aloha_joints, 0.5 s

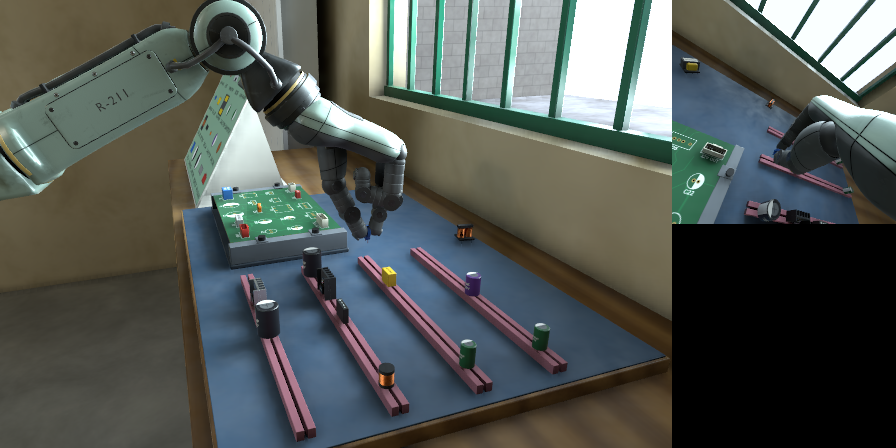R joints -1 16 100 -2 -73 3, 696 27 77, 10 1 -99, 99 -4 10, 0, tips 19 46 149, 22 66 151, 8 53 78, -13 51 69. Torso joints 696. Base. Camera 551 -527 291, 18 92 -35, 98 -19 -2
[-0.023, 0.272, 1.748, -0.032, -1.272, 0.061, 0.00, 0.019, 0.046, 0.149, 0.022, 0.066, 0.151, 0.008, 0.053, 0.078, -0.013, 0.051, 0.069, 0.696, 0.000, 0.000, 0.000]

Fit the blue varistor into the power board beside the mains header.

[-0.257, 0.213, 1.879, -0.199, -1.338, 0.270, 0.00, 0.020, 0.053, 0.146, 0.023, 0.058, 0.148, 0.008, 0.053, 0.078, -0.013, 0.051, 0.069, 0.696, 0.000, 0.000, 0.000]
